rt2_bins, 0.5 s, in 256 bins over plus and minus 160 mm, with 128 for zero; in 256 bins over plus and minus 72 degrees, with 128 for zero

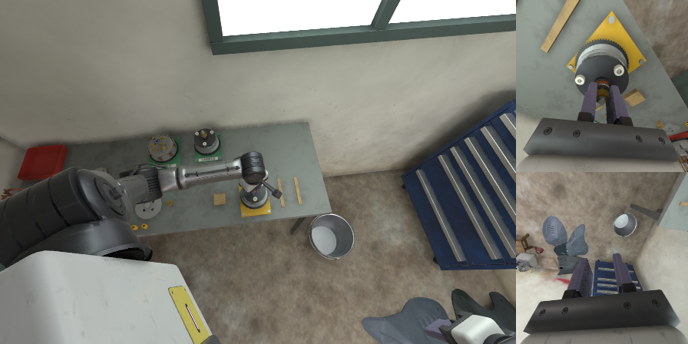R 400 -230 429, 0 0 -100, 16 99 1, 35. L 357 303 117, 0 0 -100, -99 -11 0, 19. Base. Head 54 65. Camera 195 49 899, 24 34 -91, 81 -58 0

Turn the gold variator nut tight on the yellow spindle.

0 128 128 128 128 128 128 160 128 128 128 128 128 58 221 128 128 128 128 128
